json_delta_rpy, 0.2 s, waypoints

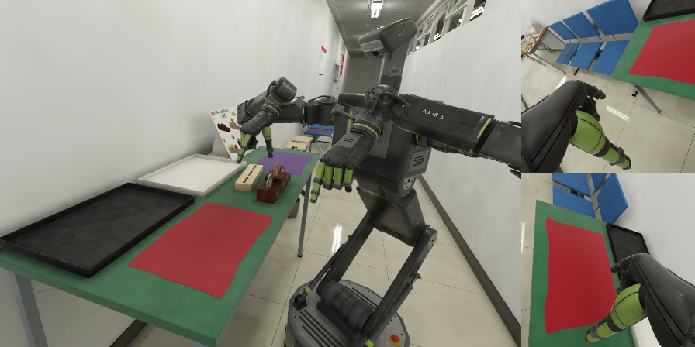R 432 -148 1001, 0 0 -100, 100 0 0, 72, tips 15 -12 123, 15 106 124, 6 44 74, -10 40 66, -21 39 60. L 430 154 997, -1 0 -100, -100 0 1, 72, tips 15 12 123, 15 -105 124, 6 -43 75, -10 -40 66, -21 -39 60. Base. Camera 904 519 1235, -56 -76 -33, -81 58 6

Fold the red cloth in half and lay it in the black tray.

{"right": {"position": {"x": -0.6, "y": -0.5, "z": 0.3}, "rotation": {"roll": 0.0, "pitch": -0.1, "yaw": 0.0}, "thumb": {"thumb_x": -0.1, "thumb_y": -0.2, "thumb_z": 0.4}, "index": {"index_x": -0.1, "index_y": 0.2, "index_z": 0.5}, "middle": {"middle_x": 0.4, "middle_y": 0.0, "middle_z": -0.3}, "ring": {"ring_x": -0.1, "ring_y": 0.0, "ring_z": 0.0}, "little": {"little_x": 0.2, "little_y": 0.1, "little_z": 0.0}}, "left": {"position": {"x": -0.5, "y": -0.5, "z": 0.4}, "grip": 0.74, "thumb": {"thumb_x": 0.0, "thumb_y": -0.3, "thumb_z": 0.1}, "index": {"index_x": 0.8, "index_y": -0.5, "index_z": 0.4}, "middle": {"middle_x": 0.0, "middle_y": -0.4, "middle_z": 0.2}, "ring": {"ring_x": 0.0, "ring_y": 0.0, "ring_z": -0.1}, "little": {"little_x": 0.3, "little_y": 0.2, "little_z": 0.7}}, "base": {"forward": 21.2, "left": -19.3, "turn_left": 5.7}}
